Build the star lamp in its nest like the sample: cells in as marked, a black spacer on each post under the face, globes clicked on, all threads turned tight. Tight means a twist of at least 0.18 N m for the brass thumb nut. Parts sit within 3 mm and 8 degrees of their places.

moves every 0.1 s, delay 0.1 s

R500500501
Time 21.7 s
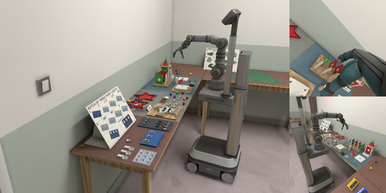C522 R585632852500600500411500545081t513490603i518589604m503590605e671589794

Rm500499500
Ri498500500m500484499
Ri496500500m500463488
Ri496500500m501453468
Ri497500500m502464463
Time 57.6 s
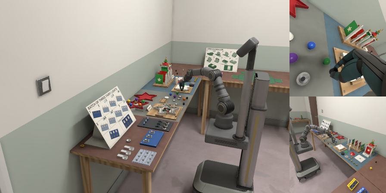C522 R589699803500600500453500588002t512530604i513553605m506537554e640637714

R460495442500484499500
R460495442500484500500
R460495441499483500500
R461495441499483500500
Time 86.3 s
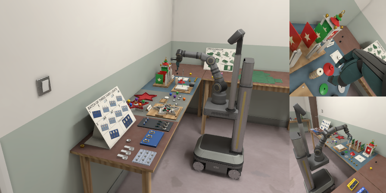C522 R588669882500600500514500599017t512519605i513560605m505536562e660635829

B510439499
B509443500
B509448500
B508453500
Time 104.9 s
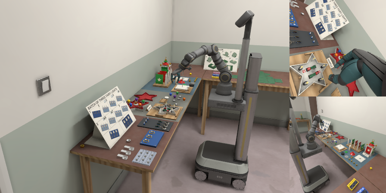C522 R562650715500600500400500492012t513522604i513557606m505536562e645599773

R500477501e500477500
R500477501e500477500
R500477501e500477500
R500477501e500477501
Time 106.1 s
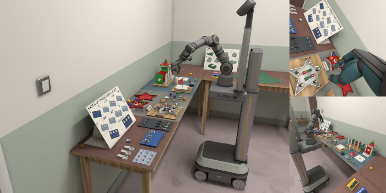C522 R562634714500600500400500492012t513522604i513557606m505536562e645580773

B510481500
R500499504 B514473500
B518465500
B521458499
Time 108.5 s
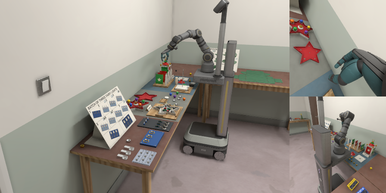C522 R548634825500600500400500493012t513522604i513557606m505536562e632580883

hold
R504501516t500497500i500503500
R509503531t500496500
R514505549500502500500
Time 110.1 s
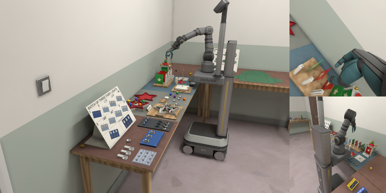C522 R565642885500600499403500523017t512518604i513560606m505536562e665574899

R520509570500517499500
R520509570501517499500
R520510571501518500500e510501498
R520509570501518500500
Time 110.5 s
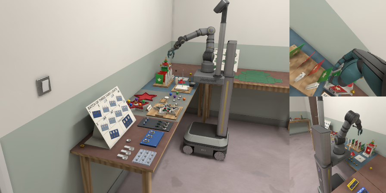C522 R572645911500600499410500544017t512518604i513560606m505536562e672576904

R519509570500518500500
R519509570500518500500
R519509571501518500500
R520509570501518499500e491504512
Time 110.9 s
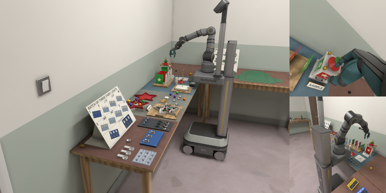C522 R580649938500600499423500564017t512518604i513560606m505536562e674577905

R519509570501518499500e492509520
R519509570501518500500e494513526
R519509571501517500500
R519509570501517500500
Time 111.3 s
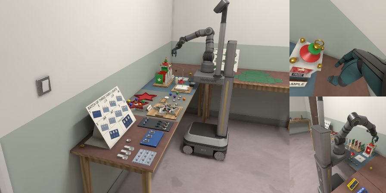C522 R587652965500600499440501580017t512518604i513560606m505536562e671580912

R519510570501516500500
R519509570501515500500e492528532
R519509570500514500500e492533533
R519512570500513500500e488536532
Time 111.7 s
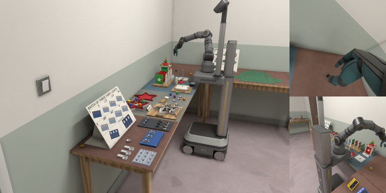C522 R595656991500600500458500591017t512518604i513560606m505536562e668588923

R518515568501513500500e483539530
R514530556501511500500e483540526
R509548539501509500500e484538521
R504561521e488533516
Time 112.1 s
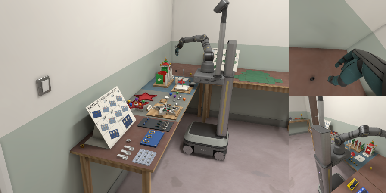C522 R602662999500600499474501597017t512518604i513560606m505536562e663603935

R500566508e491529512
R499562501e491525510
R498555499e492523507
R499543499e494519505
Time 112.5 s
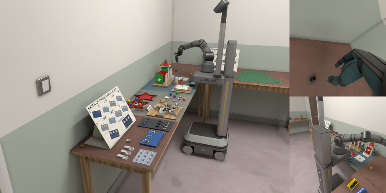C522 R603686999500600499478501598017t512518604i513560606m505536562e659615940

R499533499e494517505
R499520500e495510502
R499509500e498505501
Re500501500
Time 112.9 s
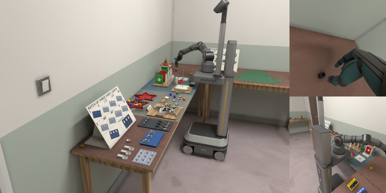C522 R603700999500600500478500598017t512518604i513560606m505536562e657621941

hold
hold
hold
R498511497
R496522495
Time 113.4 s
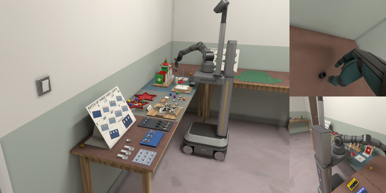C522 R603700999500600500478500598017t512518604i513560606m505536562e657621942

R496529495
R497526498
R499517499
hold
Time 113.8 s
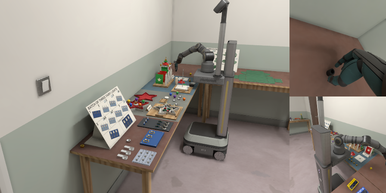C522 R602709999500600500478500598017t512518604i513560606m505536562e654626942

hold
Rt500504500i499496500
Rt500506500i499494500
Ri500493500
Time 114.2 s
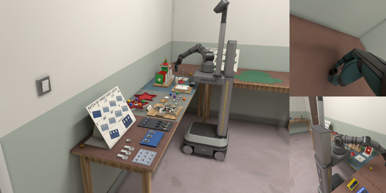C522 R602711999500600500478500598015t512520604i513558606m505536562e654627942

Rt500505500i501493500
Rt500504500i501493500
Rt500504500i501493500
Rt500502500i500496499
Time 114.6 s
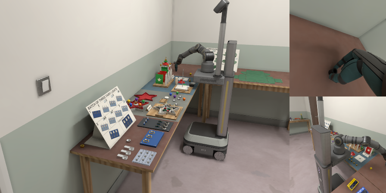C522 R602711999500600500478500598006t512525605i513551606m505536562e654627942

Rt501507498i501492497m500500499
Rt502513496i502488495m500500497
Rt502515495i503487495
Rt501515495i502486495m500500497
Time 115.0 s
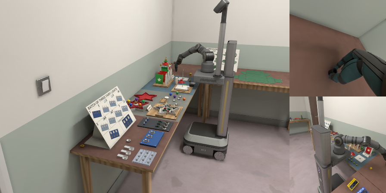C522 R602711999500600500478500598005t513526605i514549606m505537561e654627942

Rm500500497
Rt502514496
Rm500500497
hold
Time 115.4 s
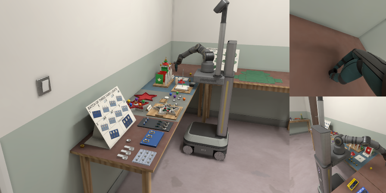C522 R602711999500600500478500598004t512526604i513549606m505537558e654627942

hold
R500486499500501500500m500500498
R501470497e508480498
R505454490500503500500e514463493
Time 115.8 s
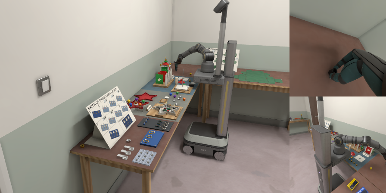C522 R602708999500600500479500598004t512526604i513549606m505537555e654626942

R509448481500505500500m500501498e517452487
R515445470500507500500e518442479
R519447461500508499500e519441472
R522449456499510499500
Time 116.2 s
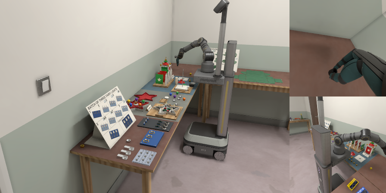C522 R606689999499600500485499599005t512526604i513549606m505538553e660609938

R523450454499511500500
R524450454499511500500
R523450454499511499500
R522450454499511499500
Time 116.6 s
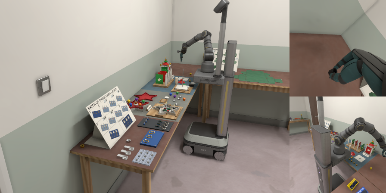C522 R615670995499600501499499600005t512526604i513549606m505538553e666588922

R522450454499511500500
R523450454499510500500
R523451455499510499500
R522454457499509499500
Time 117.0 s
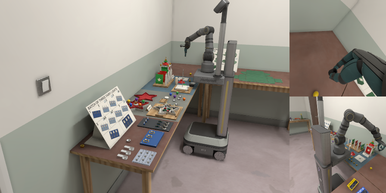C522 R624651978499600501512499599005t512526604i513549606m505538553e666573897

R519456459499507499500
R516459464499505500500
R513464469
R511472476
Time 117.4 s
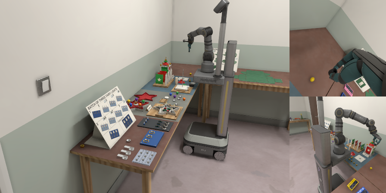C522 R631635963500600501521499598005t512526604i513549606m505538553e654573867

R508479482
R505488490
hold
R500499501
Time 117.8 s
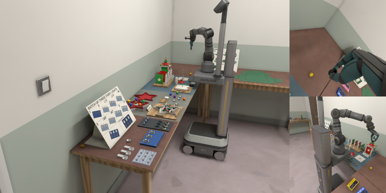C522 R634628957500600500521500598005t512526604i513549606m505538553e655575856

hold
hold
Rt503515495
hold
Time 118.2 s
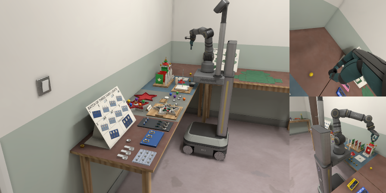C522 R634628957500600500521500598005t512526604i513549606m505538553e655575856

B499504500
B497511500
B496519500
B494527500
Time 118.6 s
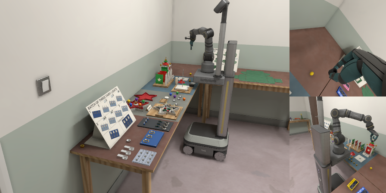C522 R634628955500600500521500598005t513526604i513549606m505538553e654575855

B492534500
B490541500
B489547500
B488553500
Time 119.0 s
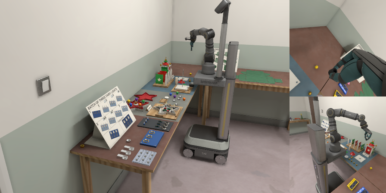C522 R632628939500600500521500598005t513526604i513549606m505538553e653575840

B487558500
B486562500
B485566500
B484568500
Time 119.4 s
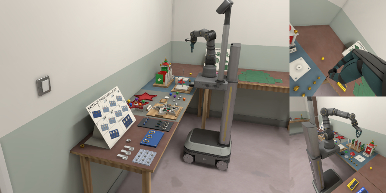C522 R629628913500600500521500598005t513526604i513549606m505538553e650575815

B484569500
B484570500
B484570500
B484569500
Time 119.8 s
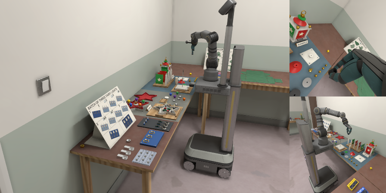C522 R625628882500600500521500598005t513526604i513549606m505538553e646575785

B484566500
B485563500
B486560500
B488555500
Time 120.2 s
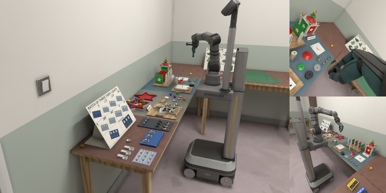C522 R622628853500600500521500598005t513526604i513549606m505538553e642575756

R499500501 B489550500
B490544500
B491537500
B493530500
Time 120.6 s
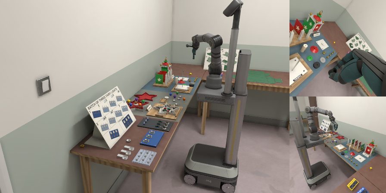C522 R619628831500600500521500598005t513526604i513549606m505538553e640575733

B495522500
B497514500
B498507500
hold
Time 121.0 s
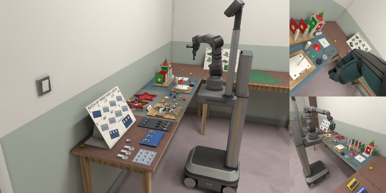C522 R618628823500600500521500598005t513526604i513549606m505538553e638575723

hold
hold
hold
hold
R500502501
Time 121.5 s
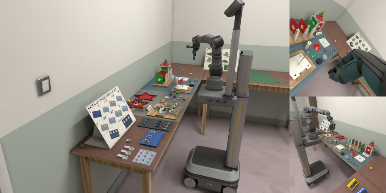C522 R618628823500600500521500598005t513526604i513549606m505538553e638575722

R500506501e500506500
R499512501e500513500
R499517501e500519500
R499522501e500522500
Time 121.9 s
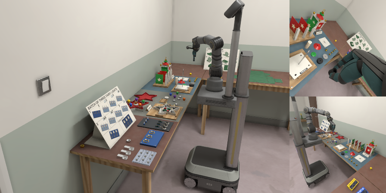C522 R618631823500600500521500598005t513526604i513549606m505538553e638577722

R500527501e500524500
R500530500e500525500
R500528500e500524500
R499525501e500523500
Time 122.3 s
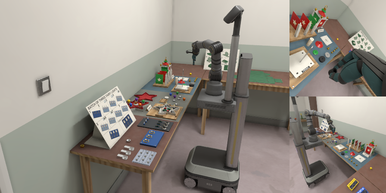C522 R618642823500600500521500598005t513526604i513549606m505538553e638586722

R499523501e500523500
R500522501e500524500
R500523501e500524500
R500524501e500524500
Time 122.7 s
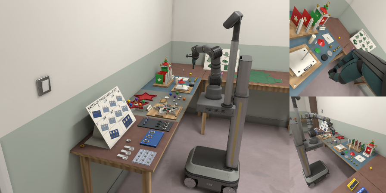C522 R618651823500600500521500598005t513526604i513549606m505538553e638595722

R499523501e500524500
R500524500e500524500
R500524500e500524500
R500523501e500524500
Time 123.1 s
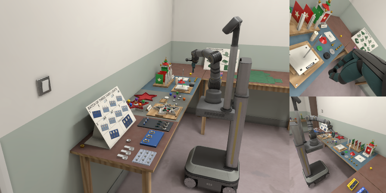C522 R618660823500600500521500598005t513526604i513549606m505538553e638604722

R499523501e500524500
R499523501e500524500
R499524500e500524500
R500525500e500524500
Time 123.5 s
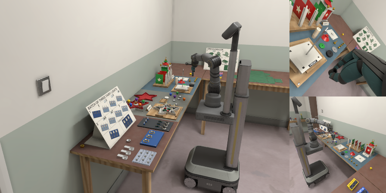C522 R618669823500600500521500598005t513526604i513549606m505538553e638613722

R500524501e500524500
R500523501e500524500
R499523501t502514496e500524500
R499522500e500524500
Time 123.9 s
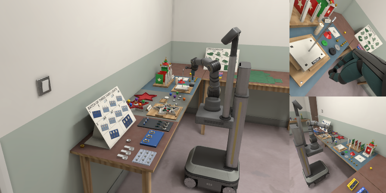C522 R618678823500600500521500598005t513526604i513549606m505538553e638622722

R500519501e500524499
R500513501e500519499
R500507501e500511500
hold
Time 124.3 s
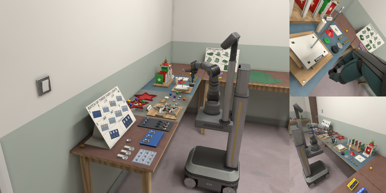C522 R618684823500600500521500598005t513526605i513549606m505538553e638631722

hold
hold
Re492502497
R499500500e481506494
Re472510493
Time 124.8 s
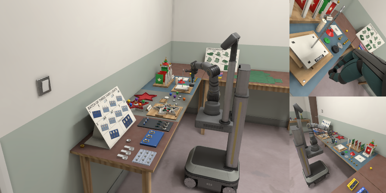C522 R618685823500600500521500598005t513526605i513549606m505538553e638632722

Re468513493
Re467515494
Re465517496
Re464520498
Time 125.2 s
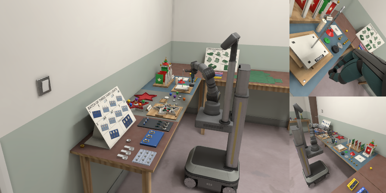C522 R618685823500600500521500598005t513526605i513549606m505538553e626637719

Re464522500
Re464525503
R496500494e470525497
R488501483e482525485
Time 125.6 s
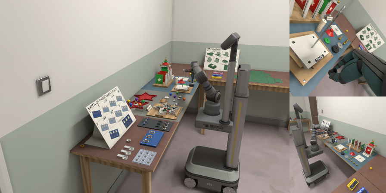C522 R618685823500600500521500598005t513526605i513549606m505538553e613645719

R478502468500495500500e499522469
R470502455500485500500e516520456
R465502446500475500500e530517450
R462503442499468500500e541514452
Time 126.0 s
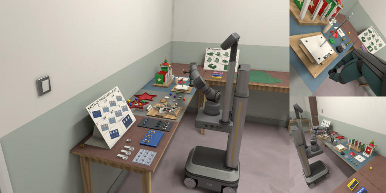C522 R611685812501600501514499599005t513526605i513549606m505538553e610654709

R461503442499465500500e547511459
R463503444499463500500e550507468
R465502447499462500500e549503477
R466502449499462500500e548498486
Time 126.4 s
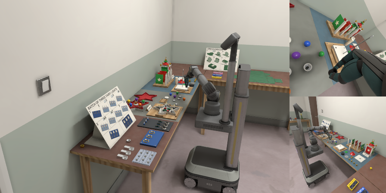C522 R597686790501600501471499596005t513526605i513549606m505538553e627659693

R467502451499462500500e539498491
R468502452499462500500e524503493
R468502453499462500500e511506495
R468502454499462500500e506504497
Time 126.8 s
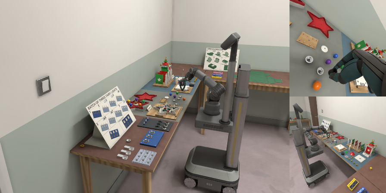C522 R585687771501600501429500570005t513526605i513549606m505538553e641660688

R468502454499462501500e502502499
R469502454499462501500e500497503
R468503454499461500500e498493504
R467502453499461500500e495490506
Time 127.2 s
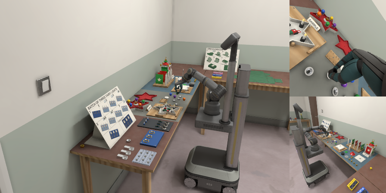C522 R573688753500600501404500528005t513526605i513549606m505538553e643662687

R466502451499462500500e495486509
R466502450499462500500e496479514
R464502447498462500500t501515495e496473520
R462502445498462500500e489474522
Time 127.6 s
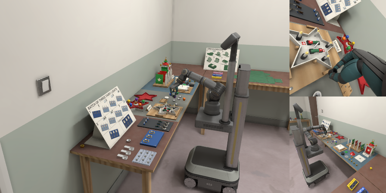C522 R561689734501600501402501479005t513526605i513549606m505538553e641657690

R461502443499464501500e481481521
R461502443499468501500e475489517
R464502447499476501500e474498511
R469503454499486500500e477504505
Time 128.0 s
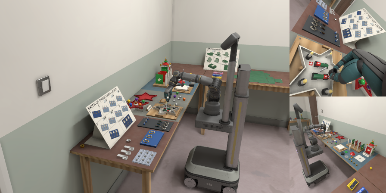C522 R547690713501600501422501437004t512526604i513549606m505538553e635650697

R476506464499494501500e484508499
R483510476499498501500
R490510487
hold
